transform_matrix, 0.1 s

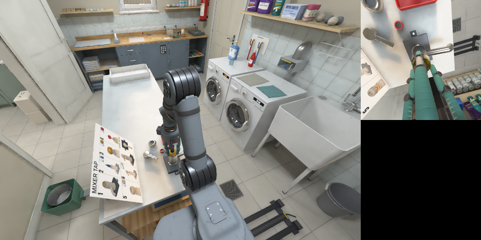R 480 16 1000, 1 -1 -100, 45 -89 1, 48. Base. Camera 17 140 1696, 68 -26 -69, -35 -94 0
matrix: 0.895 0.447 0.005 0.480 0.447 -0.895 -0.007 0.016 0.001 0.009 -1.000 1.000; gripper: 0.048
base: 0.000 0.000 0.000

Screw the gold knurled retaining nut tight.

matrix: 1.000 0.020 0.006 0.480 0.020 -1.000 -0.001 0.016 0.006 0.002 -1.000 0.999; gripper: 0.038
